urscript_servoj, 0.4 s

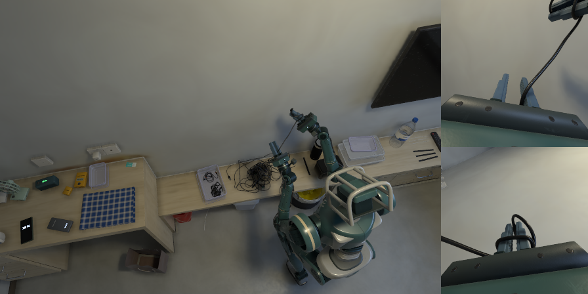R joints 48 -4 -9 100 53 -35 -97, 597 -30 695, 64 60 48, -11 -54 83, 9. L joints 22 -1 -25 125 -42 -41 -7, 533 116 579, 92 2 40, 27 -78 -57, 26. Torso joints 249. Base. Camera -151 631 1998, 48 -15 -86, -40 -91 -7
servoj([0.8406, -0.0780, -0.1618, 1.7404, 0.9236, -0.6105, -1.6924]) # right
rq_move(235) # right
servoj([0.3847, -0.0158, -0.4276, 2.1768, -0.7286, -0.7139, -0.1135]) # left
rq_move(195) # left
set_torso([0.249])
set_base([0.000, 0.000, 0.0000])

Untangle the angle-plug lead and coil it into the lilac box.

servoj([0.8572, -0.0792, -0.1574, 1.7350, 0.9256, -0.6162, -1.6920]) # right
rq_move(255) # right
servoj([0.3989, -0.0082, -0.4285, 2.1826, -0.7082, -0.7258, -0.1225]) # left
rq_move(196) # left
set_torso([0.206])
